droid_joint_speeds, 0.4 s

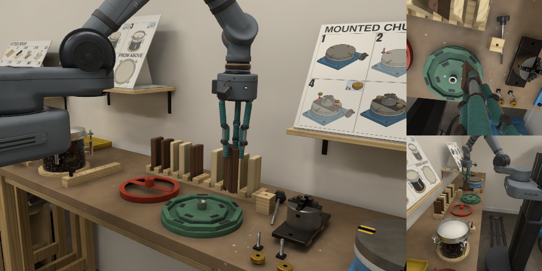R joints 23 9 32 110 -11 44 -97, 502 -251 178, 0 1 -100, 81 -59 -1, 27. Torso joints 876. Base. Camera -251 -702 414, 79 58 -22, 59 -81 1

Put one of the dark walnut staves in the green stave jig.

[0.02, 0.00, 0.02, -0.02, 0.01, 0.01, -0.03, 0.86, 0.000, 0.000, 0.008, 0.001]
